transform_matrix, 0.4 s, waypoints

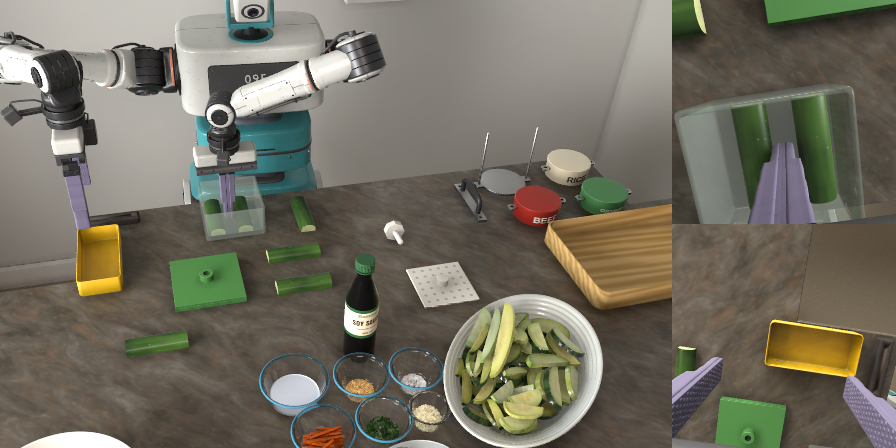R 460 -353 212, 0 0 -100, -100 -7 0, 128. L 286 -83 28, 0 0 -100, 7 -100 0, 0. Base. Camera 1623 -128 1022, -77 17 -61, 19 98 3
right matrix: 0.073 -0.997 0.000 0.460 -0.997 -0.073 -0.004 -0.353 0.004 0.000 -1.000 0.212; gripper: 0.128
left matrix: 0.998 0.066 -0.003 0.286 0.066 -0.998 0.000 -0.083 -0.003 0.000 -1.000 0.028; gripper: 0.000
base: 0.000 0.000 0.000

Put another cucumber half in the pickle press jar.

left matrix: 0.998 0.066 -0.003 0.284 0.066 -0.998 -0.002 -0.064 -0.003 0.002 -1.000 0.031
